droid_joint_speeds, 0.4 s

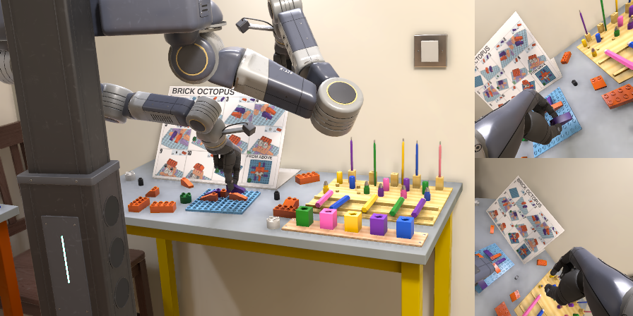R joints 83 70 -55 121 76 -94 16, 398 -320 312, 0 0 -100, 99 17 0, 9, tips 15 30 124, 15 64 126, 6 43 74, -10 40 66, -22 40 59. L joints -23 61 -90 82 25 -94 102, 344 -181 77, 0 0 -100, -100 6 0, 3, tips 15 -35 124, 16 -61 125, 6 -45 63, -10 -43 56, -22 -42 51. Torso joints 602. Base. Camera -1179 -675 600, 92 29 -27, 28 -96 -7

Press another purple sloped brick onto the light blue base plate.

[0.00, 0.01, 0.01, -0.01, 0.02, -0.01, 0.00, 0.91, 0.000, 0.000, 0.000, 0.000, 0.000, 0.000, 0.000, 0.000, 0.000, 0.000, 0.000, 0.000, 0.000, 0.000, 0.000, 0.16, -0.03, -0.05, -0.10, -0.03, 0.20, -0.11, 1.00, 0.000, 0.000, 0.000, 0.000, 0.000, 0.000, 0.000, 0.000, 0.000, 0.000, 0.000, 0.000, 0.000, 0.000, 0.000, -0.005, 0.000, 0.000, 0.000]
